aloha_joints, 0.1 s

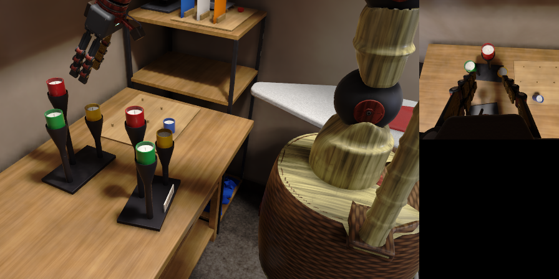R joints -2 4 25 95 1 28 -1, 688 29 359, 46 2 -89, 4 -100 -1, 62. Torso joints 258. Base. Camera 141 703 728, 25 -78 -57, -94 -34 5
[-0.040, 0.067, 0.442, 1.662, 0.015, 0.482, -0.013, 0.47, 0.258, 0.000, 0.000, 0.000]

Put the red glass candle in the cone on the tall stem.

done
